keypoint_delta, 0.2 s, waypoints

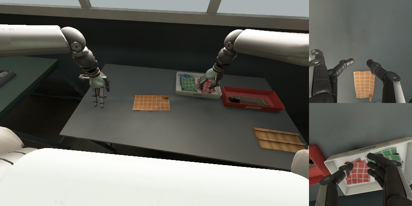R 352 519 480, 0 100 5, -95 -1 31, 34, tips 0 -27 145, 23 25 147, 0 25 147, -23 25 147. L -294 488 401, 0 100 1, 13 -1 99, 30, tips 0 25 145, 23 -95 136, 0 -23 147, -23 -102 129. Base. Head 5 56. Camera 1442, 0 83 56, 100 0 0

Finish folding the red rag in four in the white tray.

R550507516502500499503500503t500500500i500499500m500500500r500500500 L500500500501500505499500496t500500500i500496496m500500500r500500500 B500500500
